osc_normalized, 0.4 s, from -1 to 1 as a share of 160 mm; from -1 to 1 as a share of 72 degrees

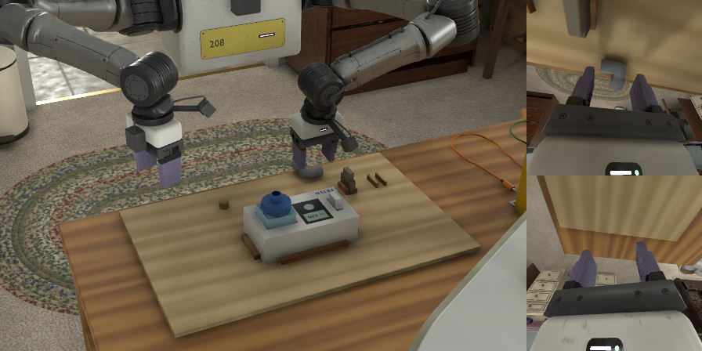R 517 -329 186, 0 0 -100, 95 31 0, 63. L 405 31 70, -14 0 -99, 4 -100 -1, 58. Base. Camera 1638 -592 883, -78 32 -53, 38 92 0

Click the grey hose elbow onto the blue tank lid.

[0.000, 0.000, 0.000, 0.000, 0.000, 0.000, -0.34, 0.000, 0.003, -0.153, -0.004, 0.005, 0.007, -0.22, 0.000, 0.000, 0.000]
